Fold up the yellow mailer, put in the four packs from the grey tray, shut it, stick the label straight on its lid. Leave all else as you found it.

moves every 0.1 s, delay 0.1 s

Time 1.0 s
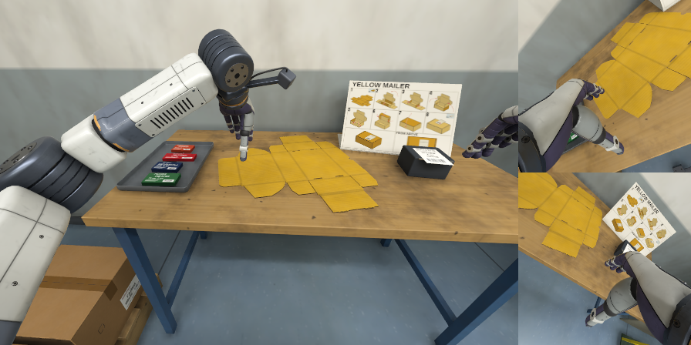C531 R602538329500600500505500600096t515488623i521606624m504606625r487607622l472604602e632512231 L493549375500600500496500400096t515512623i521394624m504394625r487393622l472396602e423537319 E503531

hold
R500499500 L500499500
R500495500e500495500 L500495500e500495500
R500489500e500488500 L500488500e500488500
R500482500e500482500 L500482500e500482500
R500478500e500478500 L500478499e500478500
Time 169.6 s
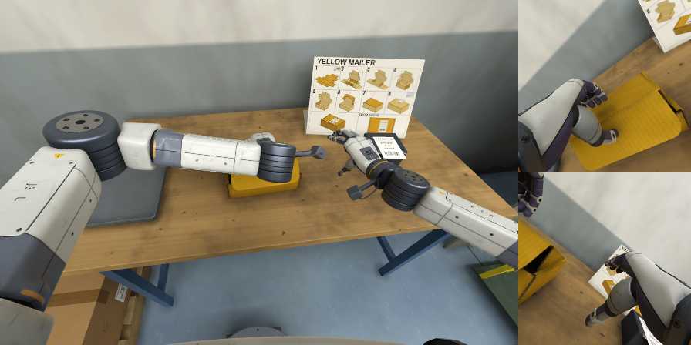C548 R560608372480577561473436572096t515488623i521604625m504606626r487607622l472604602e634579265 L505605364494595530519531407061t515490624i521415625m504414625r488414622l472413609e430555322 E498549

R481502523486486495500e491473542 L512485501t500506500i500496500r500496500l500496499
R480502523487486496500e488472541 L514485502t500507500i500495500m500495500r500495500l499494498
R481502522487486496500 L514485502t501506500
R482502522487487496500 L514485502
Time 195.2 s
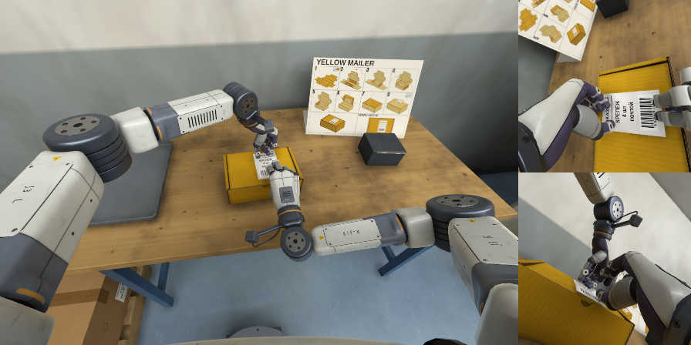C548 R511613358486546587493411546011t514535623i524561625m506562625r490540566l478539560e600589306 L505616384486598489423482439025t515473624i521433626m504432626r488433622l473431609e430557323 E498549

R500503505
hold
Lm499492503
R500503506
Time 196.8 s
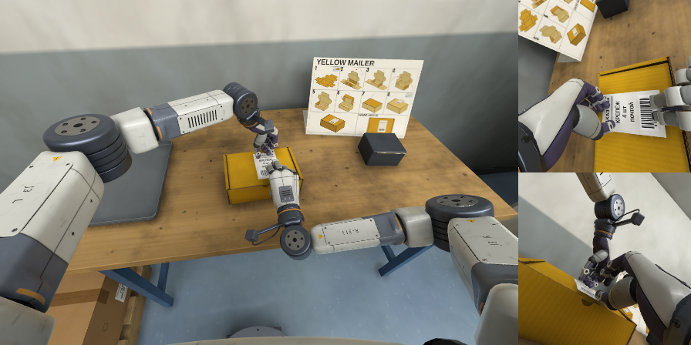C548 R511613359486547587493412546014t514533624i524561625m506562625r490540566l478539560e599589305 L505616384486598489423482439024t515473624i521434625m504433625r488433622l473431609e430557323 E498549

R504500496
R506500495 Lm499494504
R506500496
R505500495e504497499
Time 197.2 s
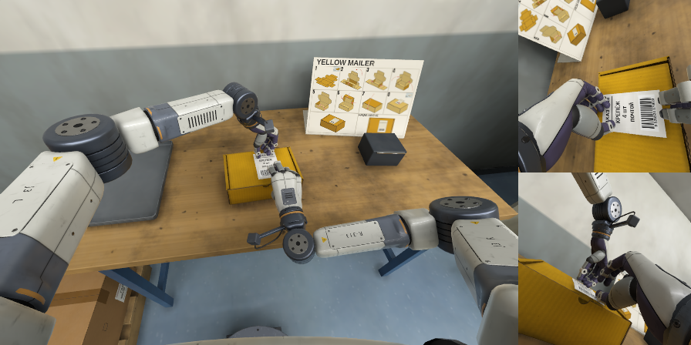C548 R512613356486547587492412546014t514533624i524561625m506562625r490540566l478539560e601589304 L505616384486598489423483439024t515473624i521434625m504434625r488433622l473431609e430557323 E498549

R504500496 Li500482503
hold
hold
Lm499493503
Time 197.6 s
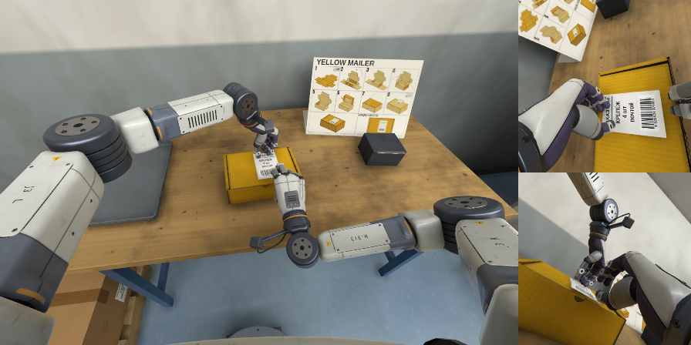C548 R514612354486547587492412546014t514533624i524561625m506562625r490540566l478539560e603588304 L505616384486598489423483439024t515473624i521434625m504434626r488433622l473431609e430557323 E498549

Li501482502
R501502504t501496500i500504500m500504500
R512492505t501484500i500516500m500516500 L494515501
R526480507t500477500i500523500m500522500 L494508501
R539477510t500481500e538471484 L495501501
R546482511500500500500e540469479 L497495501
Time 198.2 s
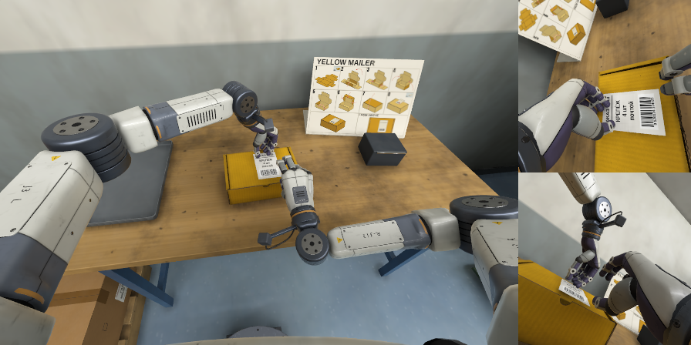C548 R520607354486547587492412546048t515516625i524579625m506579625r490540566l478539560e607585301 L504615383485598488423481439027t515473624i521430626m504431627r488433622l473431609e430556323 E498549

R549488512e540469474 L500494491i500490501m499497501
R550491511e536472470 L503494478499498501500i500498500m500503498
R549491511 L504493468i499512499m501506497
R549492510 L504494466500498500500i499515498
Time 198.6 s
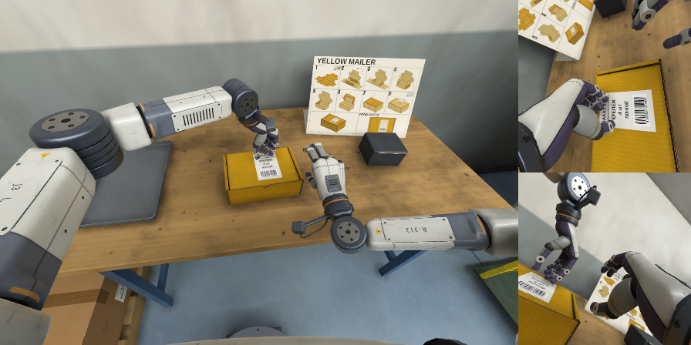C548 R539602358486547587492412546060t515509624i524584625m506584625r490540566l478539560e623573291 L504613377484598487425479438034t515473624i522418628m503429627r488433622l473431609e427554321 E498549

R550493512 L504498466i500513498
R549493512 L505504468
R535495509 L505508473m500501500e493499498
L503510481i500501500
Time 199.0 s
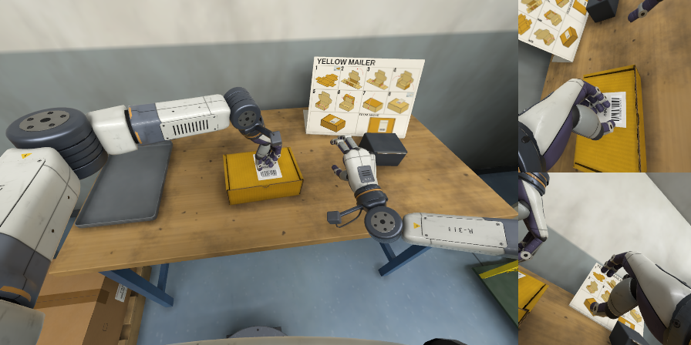C548 R558599362486547587492412546060t515509624i524584625m506584625r490540566l478539560e634564277 L506613364485598487425480437025t515473624i521433626m504433625r488433622l473431609e421553320 E498549

L501511490
R499501500 L500513496
L500510499
hold
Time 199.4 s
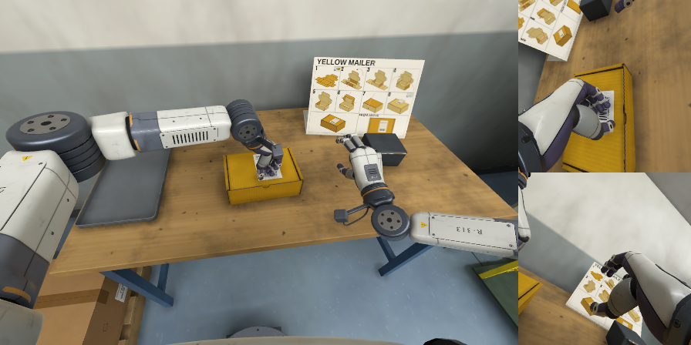C548 R560599363486547587492412546060t515509624i524584625m506584625r490540566l478539560e635563274 L507617360485598487425480437023t515473624i521435625m504434625r488433622l473431609e420554320 E498549

L500497500m500499500
L499488500t500503500i500495500m500495500r500497500l500496500
L493473499t500515500i500482500m500484500r500488500l500486500
L483461496t500518500i500482500m500484500r500482500l500483500
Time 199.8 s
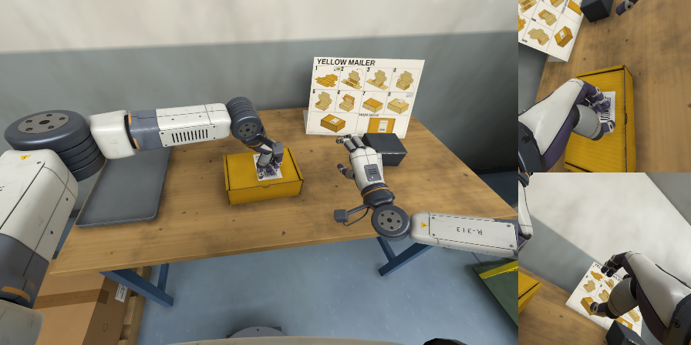C548 R560599363486547587492412546060t515509624i524584625m506584625r490540566l478539560e635563274 L507614360485598486425479437027t515474624i521432625m504432625r488432622l473429609e420554319 E498549

Re500501500 L468464492m500487500e470479489
L456476488l500494500e460484483
L447486487i500499500
L446488487
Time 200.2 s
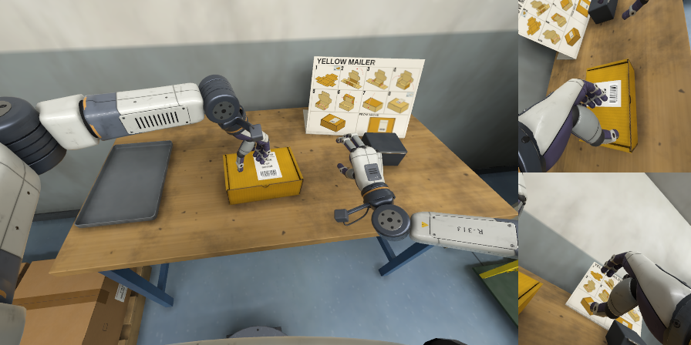C548 R560598363486547587492412546060t515509624i524584625m506584625r490540566l478539560e635563274 L493602357485598487425480437059t515490624i521416625m504416625r488415622l473413609e409546316 E498549

L446489487
L448490487
L463493490
L483497495
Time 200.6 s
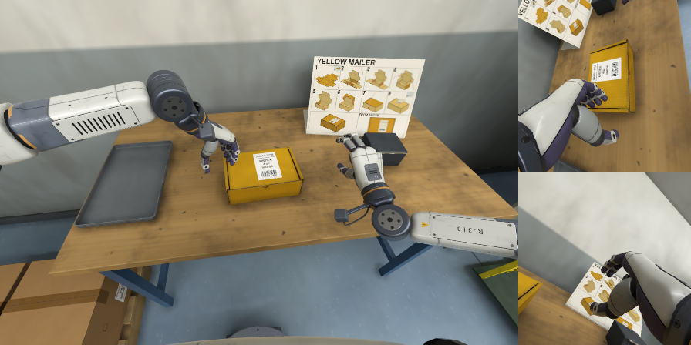C548 R560598363486547587492412546060t515509624i524584625m506584625r490540566l478539560e635563274 L472597351485598487425480437060t515491624i521416625m504416625r488415622l473413609e391545304 E498549

hold
hold
hold
hold
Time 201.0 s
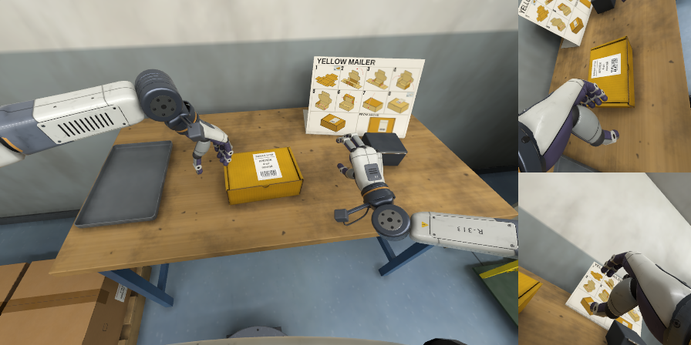C548 R560599363486547587492412546060t515509624i524584625m506584625r490540566l478539560e635563274 L470597351484598486425479437060t515491624i521416625m504416625r488415622l473413609e388545301 E498549

L499500500
R500499499
R500499498 L500500500
R500498497
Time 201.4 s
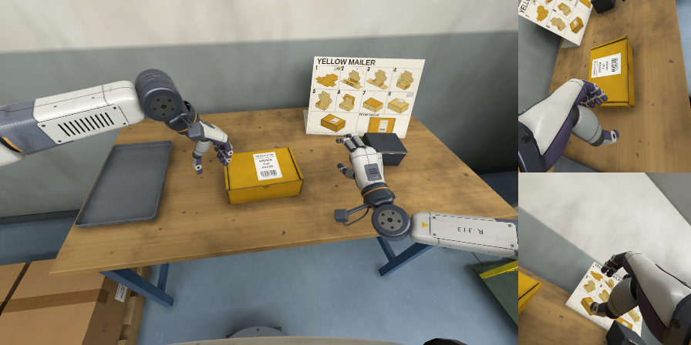C548 R560598363486547587492412546060t515509624i524584625m506584625r490540566l478539560e635563274 L470597351484598486425479437060t515491624i521416625m504416625r488415622l473413609e388545301 E498549

hold
hold
hold
hold
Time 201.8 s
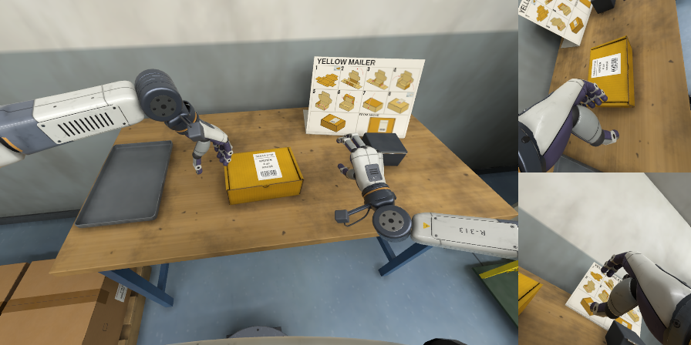C548 R560598362486547587492412546060t515509624i524584625m506584625r490540566l478539560e636562274 L470597351484598486425479437060t515491624i521416625m504416625r488415622l473413609e388545301 E498549

hold
hold
hold
hold
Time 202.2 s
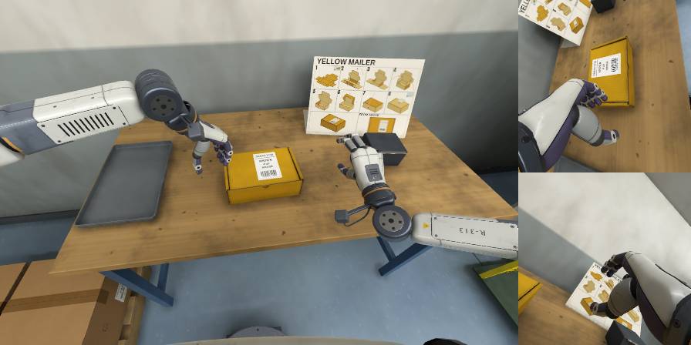C548 R560598362486547587492412546060t515509624i524584625m506584625r490540566l478539560e635562274 L470597351484598486425479437060t515491624i521416625m504416625r488415622l473413609e388545301 E498549

hold
hold
hold
hold
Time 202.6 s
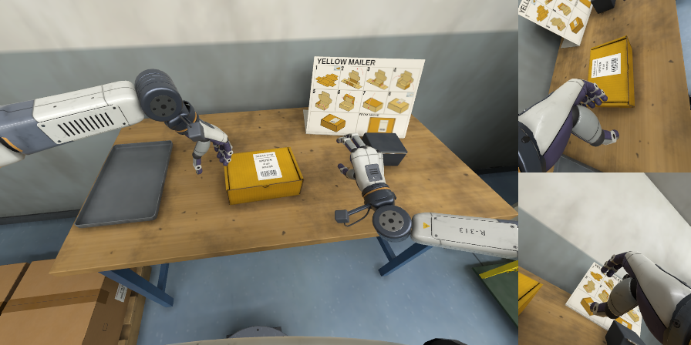C548 R560598362486547587492412546060t515509624i524584625m506584625r490540566l478539560e635562274 L470597351484598486425479437060t515491624i521416625m504416625r488415622l473413609e388545301 E498549

done
